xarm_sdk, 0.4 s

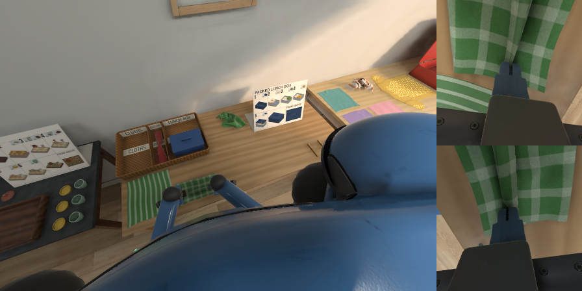R 329 -96 782, 21 -1 -98, 98 -5 21, 1. L 348 113 781, 21 -1 -98, -98 5 -21, 2. Base. Camera 93 -24 1656, 49 -18 -85, -35 -94 0
right.set_servo_cartesian([328.5, -95.9, 781.5, 167.9, 0.0, 87.0])
right.set_gripper_position(13)
left.set_servo_cartesian([347.7, 113.3, 781.3, -168.1, -0.1, -93.1])
left.set_gripper_position(18)
base.move(0.0, 0.0, 0.0)

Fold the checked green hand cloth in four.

right.set_servo_cartesian([328.5, -95.5, 779.9, 168.0, 0.0, 87.0])
right.set_gripper_position(149)
left.set_servo_cartesian([339.6, 114.6, 780.8, -168.2, -0.1, -93.1])
left.set_gripper_position(109)
base.move(-0.1, 0.0, 0.0)
